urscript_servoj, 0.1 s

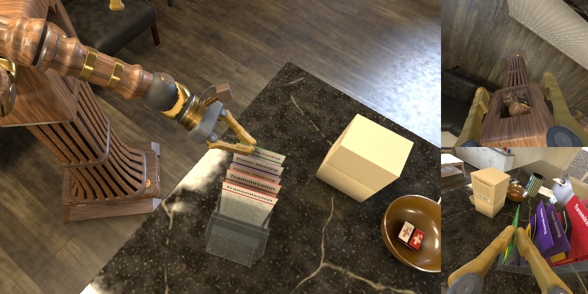R joints 157 18 -7 102 52 23 -59, 610 -450 210, 79 -41 -45, -43 -90 5, 0. L joints 161 -9 51 70 -10 -91 51, 360 -60 307, 0 0 -100, 0 -100 0, 100. Torso joints 507. Camera 500 -729 776, 8 45 -89, 99 -13 3
servoj([2.7450, 0.3116, -0.1181, 1.7865, 0.9072, 0.4035, -1.0361]) # right
rq_move(255) # right
servoj([2.8084, -0.1571, 0.8882, 1.2166, -0.1767, -1.5858, 0.8840]) # left
rq_move(0) # left
set_torso([0.507])

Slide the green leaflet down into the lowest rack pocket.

servoj([2.7455, 0.3144, -0.1186, 1.7864, 0.9049, 0.4014, -1.0373]) # right
rq_move(217) # right
servoj([2.8078, -0.1577, 0.8881, 1.2152, -0.1767, -1.5865, 0.8838]) # left
